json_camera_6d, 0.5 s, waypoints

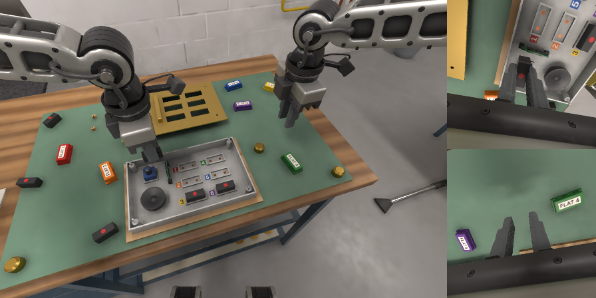R 152 -74 506, 0 60 80, 30 76 -57, 23. L -152 5 443, -1 59 80, 37 75 -55, 15. Base. Head 0 53. Camera 449, 0 -60 -80
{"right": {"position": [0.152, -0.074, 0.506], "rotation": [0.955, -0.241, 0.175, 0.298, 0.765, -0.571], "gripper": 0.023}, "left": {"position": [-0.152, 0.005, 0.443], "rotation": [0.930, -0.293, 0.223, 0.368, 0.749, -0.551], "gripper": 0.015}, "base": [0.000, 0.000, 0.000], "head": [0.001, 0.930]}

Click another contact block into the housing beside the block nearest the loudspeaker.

{"right": {"position": [0.152, -0.075, 0.506], "rotation": [0.956, -0.236, 0.174, 0.293, 0.766, -0.572], "gripper": 0.023}, "left": {"position": [-0.076, 0.045, 0.444], "rotation": [0.955, -0.235, 0.179, 0.296, 0.767, -0.570], "gripper": 0.000}, "base": [0.000, 0.000, 0.000], "head": [0.002, 0.930]}
